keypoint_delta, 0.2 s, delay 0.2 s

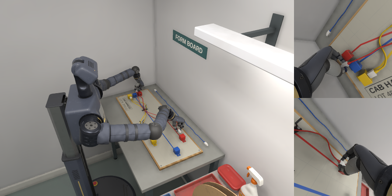R 190 1099 1184, 10 97 -21, 90 0 44, 5, tips 16 32 124, 16 60 125, 7 45 63, -10 43 55, -22 42 50. L -138 1102 1733, -48 88 -3, -82 -46 -34, 4, tips 15 -32 124, 17 -58 125, 7 -44 64, -10 -41 57, -22 -41 52. Base. Camera 1148, -2 57 82, 100 4 0

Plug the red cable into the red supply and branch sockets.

R500500500505500502495500498t499507498i502493498m500500500r500500500l501500501 L495483497519512506513505504t502481494i502518493m500500499r500499499l500499499 B500500500
